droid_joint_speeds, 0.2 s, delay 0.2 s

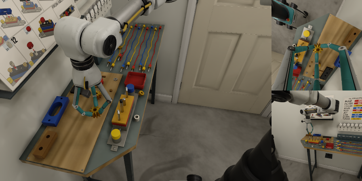R joints 77 33 -90 106 77 -87 81, 551 -71 138, 1 0 -100, 99 -13 1, 26, tips 0 -14 198, 19 11 199, -19 11 199. Torso joints 503. Base. Camera 314 303 663, 17 -67 -72, -98 -21 -3

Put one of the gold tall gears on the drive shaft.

[-0.06, 0.40, 0.00, 0.44, -0.05, 0.01, -0.14, 0.94, 0.000, 0.000, 0.000, 0.000, 0.000, 0.000, 0.000, 0.000, 0.000, 0.000, 0.000, 0.000, 0.00]
